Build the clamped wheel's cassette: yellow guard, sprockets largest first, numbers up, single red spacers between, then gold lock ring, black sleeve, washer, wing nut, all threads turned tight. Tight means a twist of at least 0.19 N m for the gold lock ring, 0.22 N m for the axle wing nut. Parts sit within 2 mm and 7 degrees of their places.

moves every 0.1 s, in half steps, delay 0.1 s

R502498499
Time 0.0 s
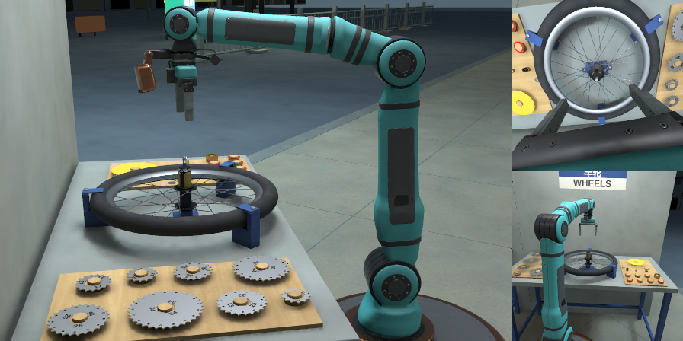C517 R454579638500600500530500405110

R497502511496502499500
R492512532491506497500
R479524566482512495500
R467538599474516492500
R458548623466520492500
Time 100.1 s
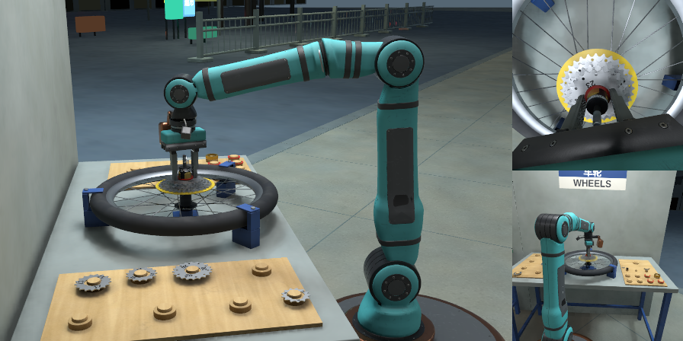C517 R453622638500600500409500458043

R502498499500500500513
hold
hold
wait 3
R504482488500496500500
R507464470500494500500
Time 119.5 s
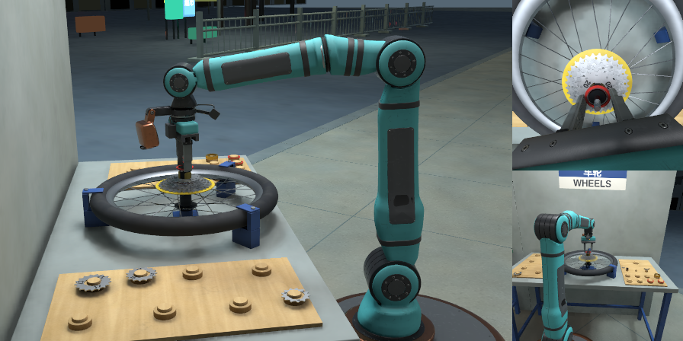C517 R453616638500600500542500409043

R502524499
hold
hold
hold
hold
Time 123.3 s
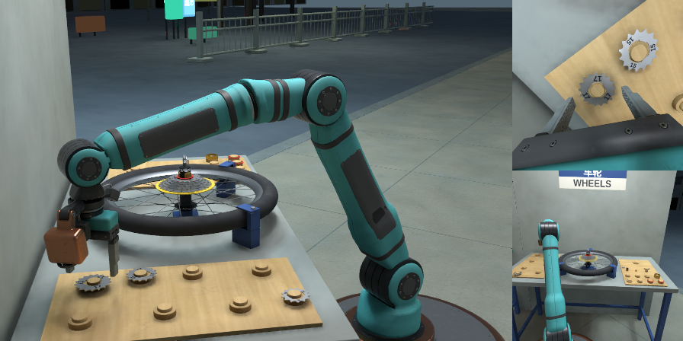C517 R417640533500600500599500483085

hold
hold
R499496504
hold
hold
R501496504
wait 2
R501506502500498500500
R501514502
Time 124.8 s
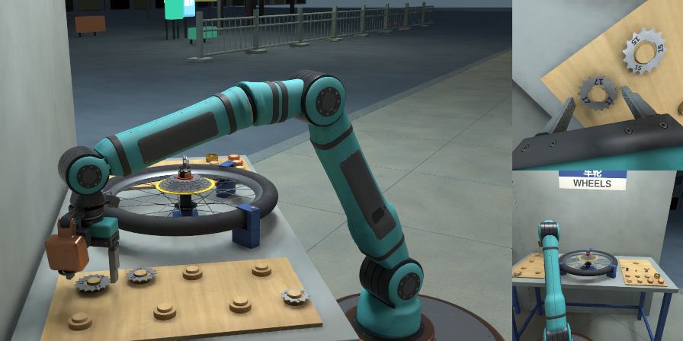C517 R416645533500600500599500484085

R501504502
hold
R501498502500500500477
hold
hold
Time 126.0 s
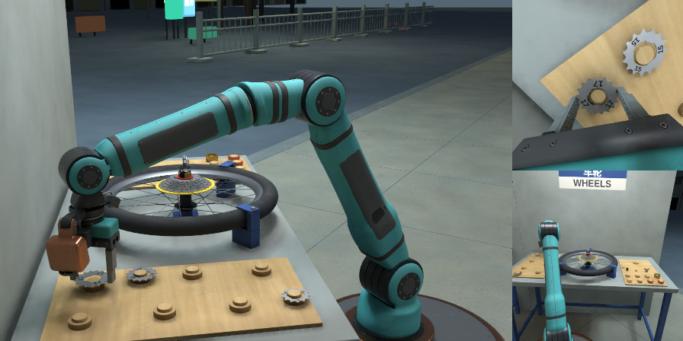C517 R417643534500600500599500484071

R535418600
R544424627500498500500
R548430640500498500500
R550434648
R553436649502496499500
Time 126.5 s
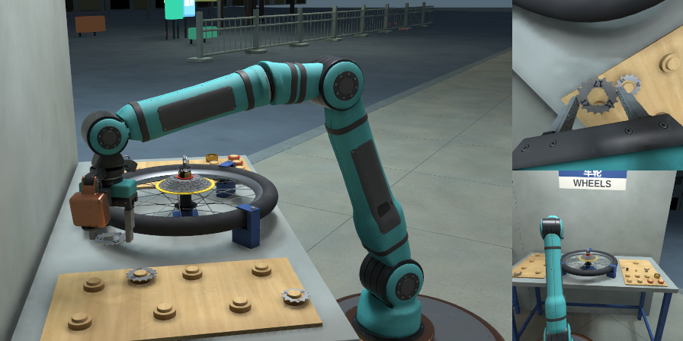C517 R424629555500600500599500485071

R553438649
R553440649
R554442651502498499500
R554442651500498500500
R554442651500496500500
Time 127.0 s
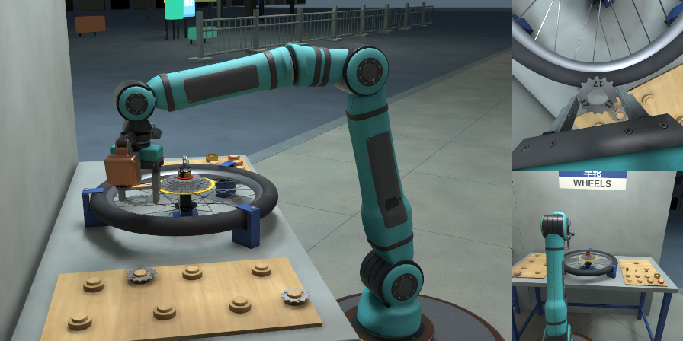C517 R434617584500600500599500487071

R554444651
R554444651
R554448651502498499500
R553452649502498499500
R552464645
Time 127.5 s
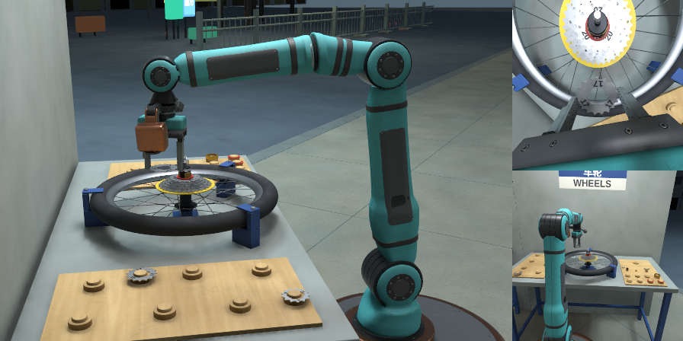C517 R444607614500600499599500489071

R547480636502498499500
R538492610502498499500
R528500579502498499500
R517502545
hold
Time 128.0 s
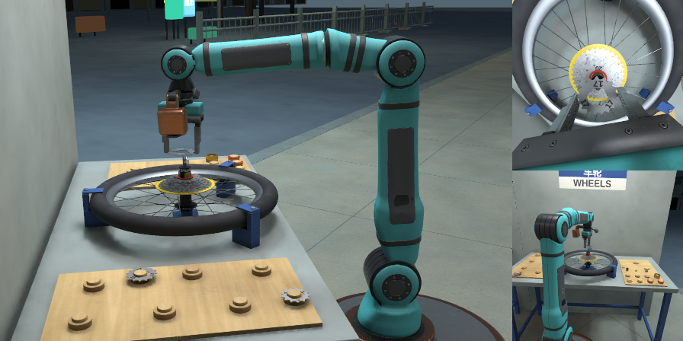C517 R452604637500600500600500490071

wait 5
R504498499
hold
R503498497
hold
hold
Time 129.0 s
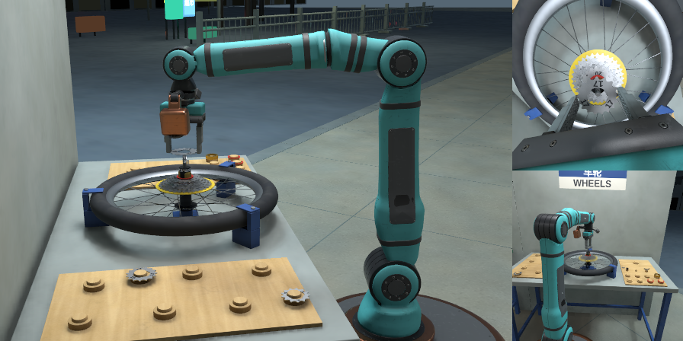C517 R453604638500600500600500490071

hold
R502510499
R504522499
R504542499
R504552499
R502554499
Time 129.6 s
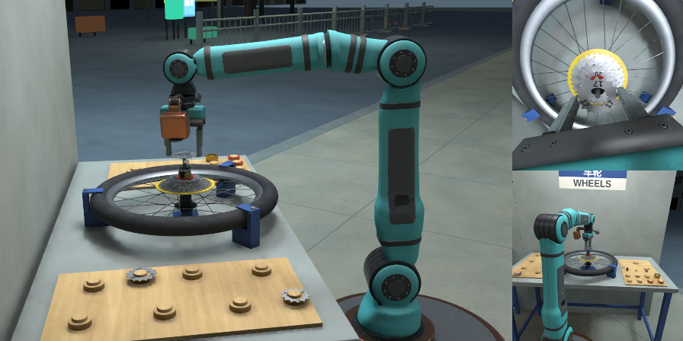C517 R453607638500600500600500490071

R502550499
R502544499
R502540499
R502532499
R502522499
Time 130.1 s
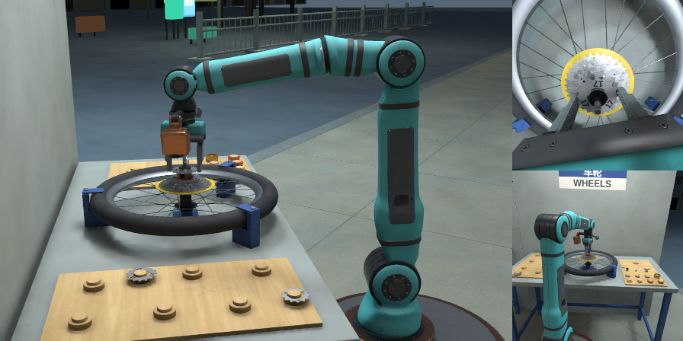C517 R453618638500600500600500490071

R502510499
hold
hold
hold
R502498499500500500513
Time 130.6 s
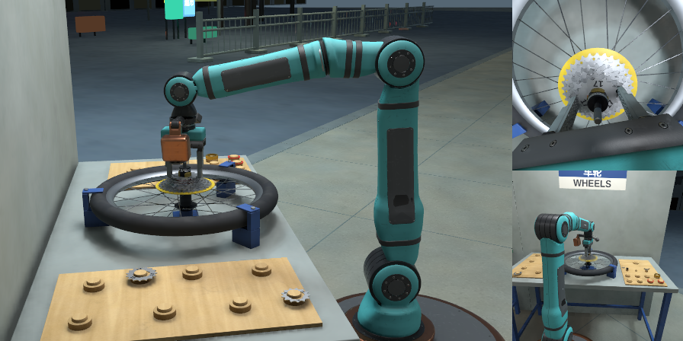C517 R453621638500600500600500490071

hold
hold
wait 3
R507488515
R512478536
R521476577
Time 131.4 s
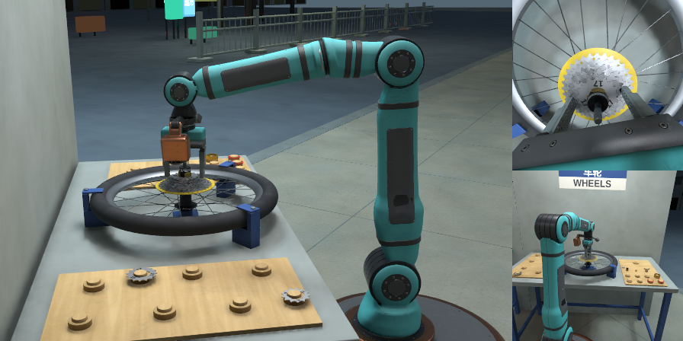C517 R453621638500600500600500490084

R529480615
R537492646
R542502661500500500474
R544508667
R545512668
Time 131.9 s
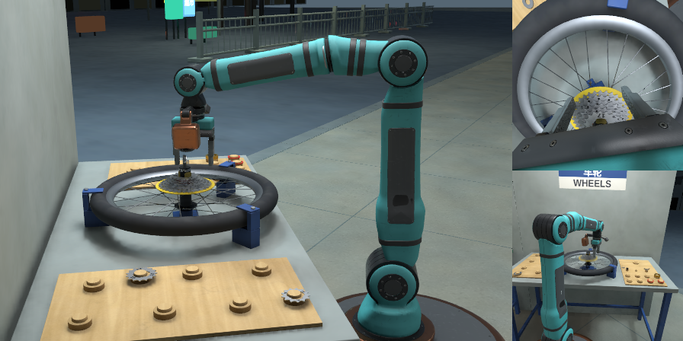C517 R458618660500600499600500491079

R545514668
R543516671
R543520671
R543524669
R544532667
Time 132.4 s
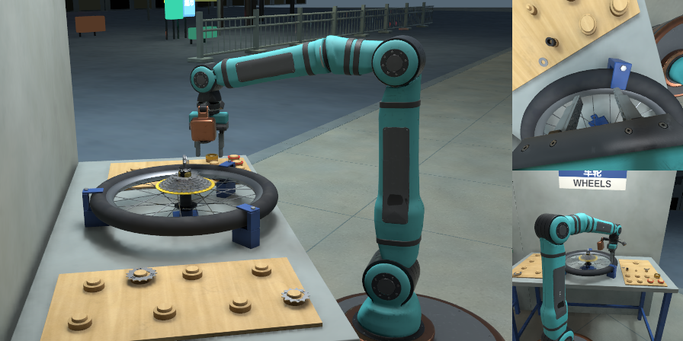C517 R466621693500600499600500491058

R544536667502498499500
R544542667
R543544665
R543546665
R543546663
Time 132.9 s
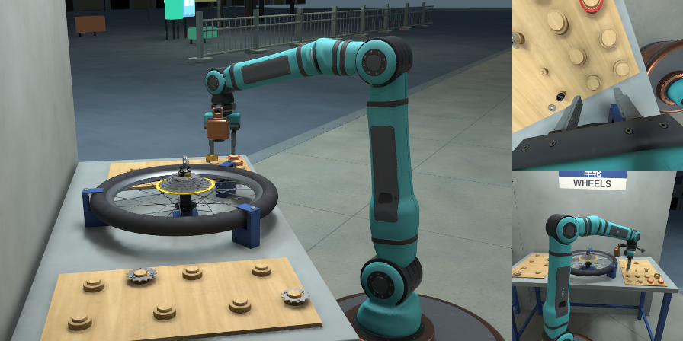C517 R474629726500600499600500491058

R542546661
R539544651
R532534624
R523526589
R515514552
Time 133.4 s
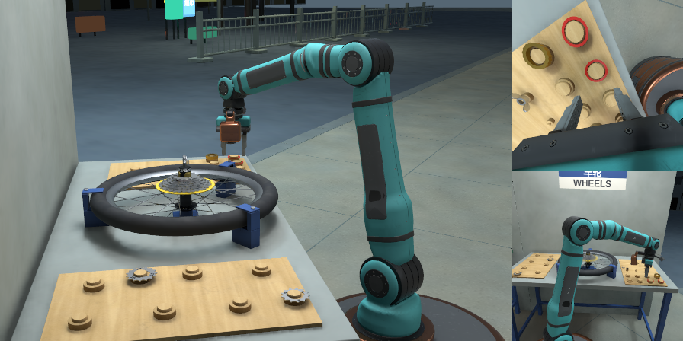C517 R482638756500600499600500491058

hold
R505500509
hold
hold
hold
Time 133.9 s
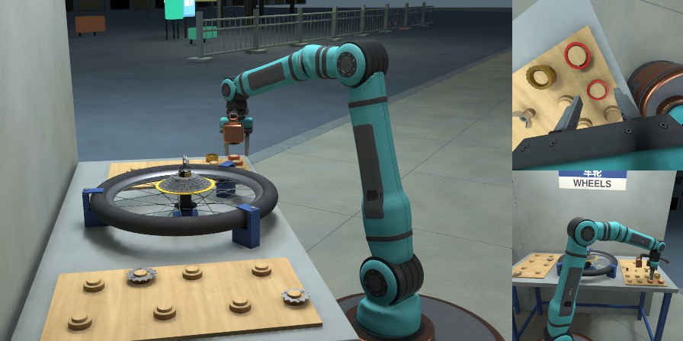C517 R484640763500600500600500491058

R501506497
R501514497
R501526497
R502532499
R504530499
R504522499
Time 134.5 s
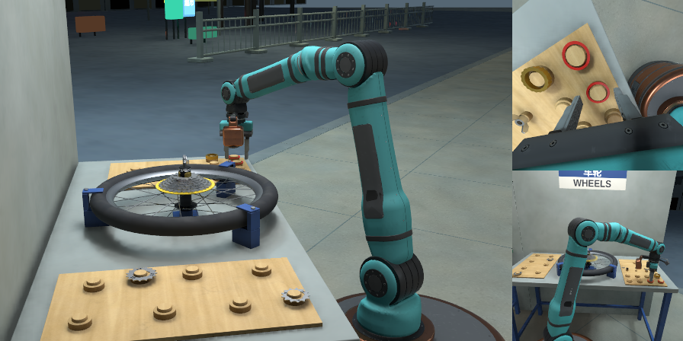C517 R483643763500600500600500491058

hold
hold
hold
R502498499500500500476
hold
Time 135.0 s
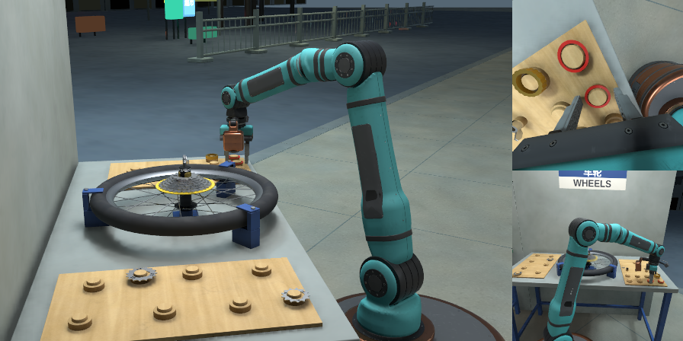C517 R484646763500600500600500491058

hold
hold
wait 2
R501478496
R500458487
R493436460
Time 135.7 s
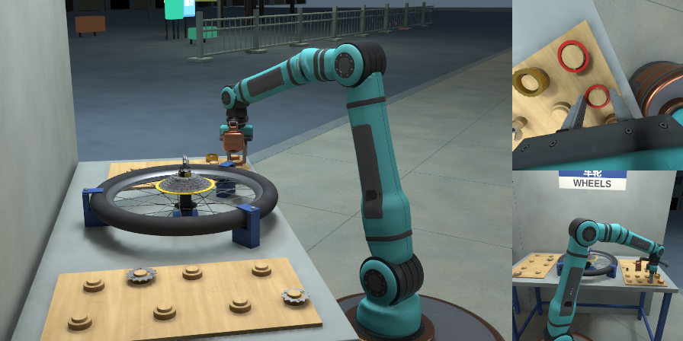C517 R484646763500600500600500491043

R485426429
R475428392
R469434365
R465442349
R465446343
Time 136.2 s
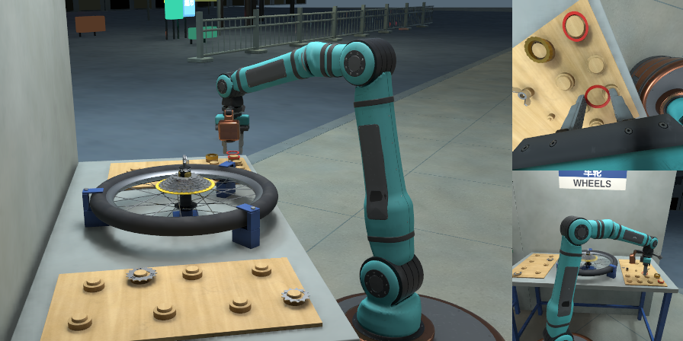C517 R480633749500600500600500491043

R465448341
R465448341
R464448339
R464448339
R464448339
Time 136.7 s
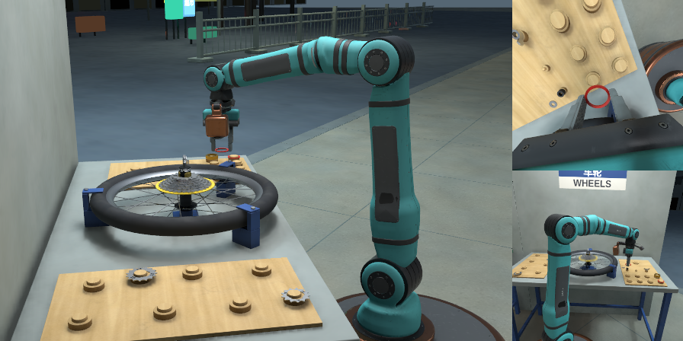C517 R472623718500600500600500491043

R464448339
R464448339
R464448339
R464450339
R464450339
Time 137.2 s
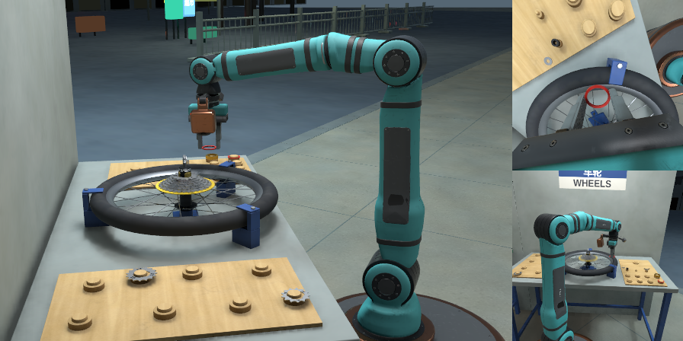C517 R465613686500600500600500491043

R464450339
R462452340
R464464344
R467476353
R474490382
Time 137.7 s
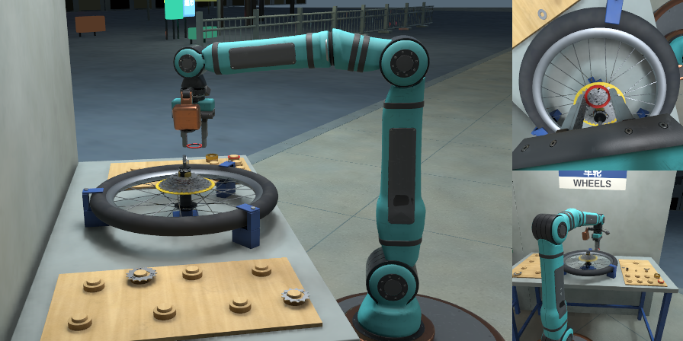C517 R457604655500600500600500491043

R482498413
R490500449
hold
hold
hold
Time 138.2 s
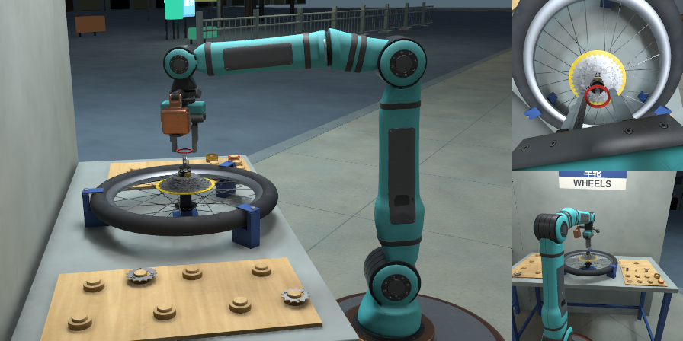C517 R453604638500600500600500491043

hold
R502508499
R502522499
R502540499
R502552499
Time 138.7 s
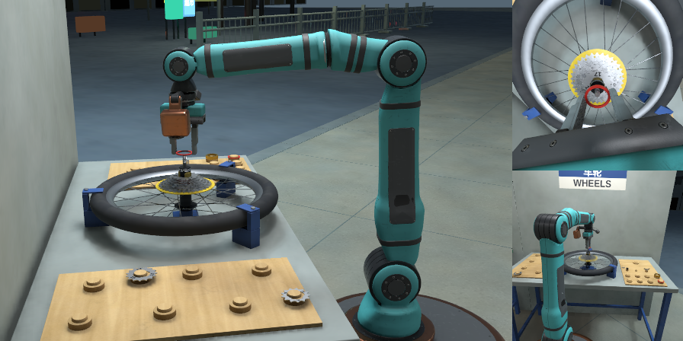C517 R453606638500600500600500491043

R502554499
R502550499
R502544499
R502538499
R502528499
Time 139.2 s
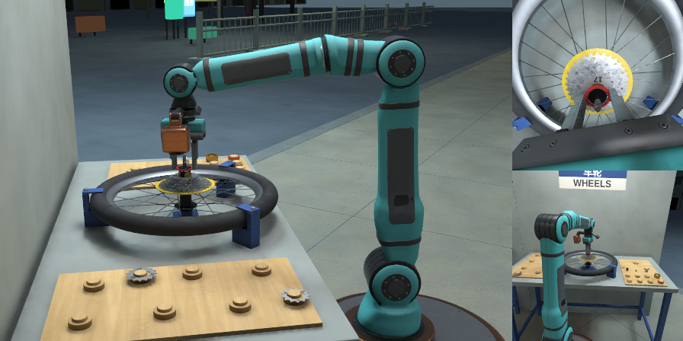C517 R453616638500600500600500491043

R502520499
R502510499
R502504499
hold
hold
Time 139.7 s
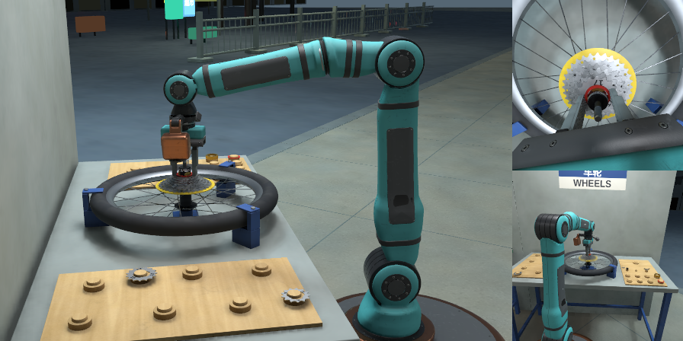C517 R453620638500600500600500491043

hold
R502498499501500502513
hold
hold
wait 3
R501488485500502500500
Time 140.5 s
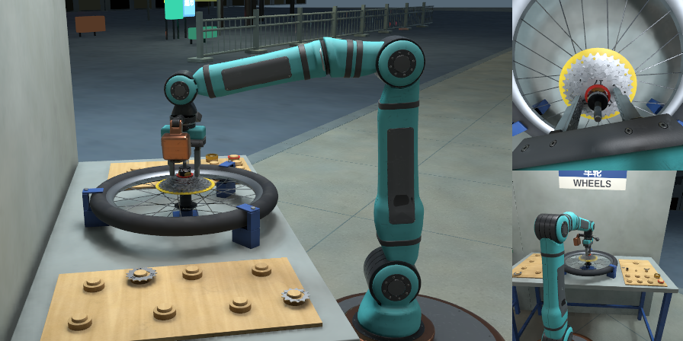C517 R453620638500600500600500491056

R497478465
R492474425500506500500
R486478387500510500500
R482490356500514500500
R481502340500516500522
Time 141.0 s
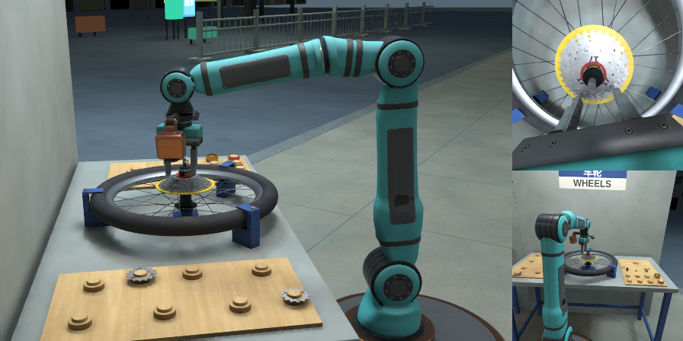C517 R451617626500600500599500488056

R481512332500516500500
R480518330500516500500
R480520330498514501500
R480522330498514501500
R481530332498514501500
